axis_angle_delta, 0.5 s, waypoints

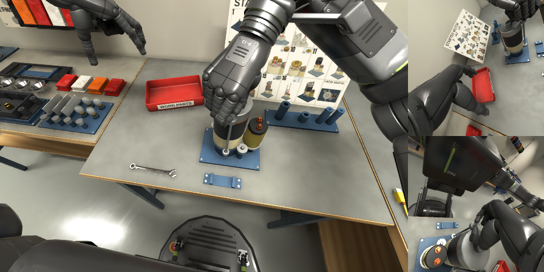R 341 8 1019, -11 6 -99, -86 49 13, 2, tips 17 32 106, 19 56 108, 6 43 74, -10 40 66, -21 39 59. L 458 278 1064, 0 -1 -100, -57 82 -1, 94, tips 15 8 124, 24 -101 125, 6 -102 125, -10 -41 66, -21 -39 59. Base. Camera 139 16 1266, 53 11 -84, 17 -98 -2

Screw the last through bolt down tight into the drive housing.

right position: 0.3 -0.1 -0.1; rotation: -0.01 -0.01 -1.00 47.5; gripper: 0.0; thumb: 0.0 0.5 -0.2; index: 0.0 -0.4 -0.3; middle: 0.0 0.0 -0.4; ring: 0.0 0.0 -0.4; little: 0.0 0.2 -0.4
left position: 0.0 -0.1 0.0; rotation: 1.00 0.01 -0.09 0.1; thumb: 0.0 0.0 0.0; index: 0.0 0.1 0.0; middle: 0.0 0.0 0.0; ring: 0.0 0.0 0.0; little: 0.0 0.0 0.0
base: -0.1 0.0 0.0
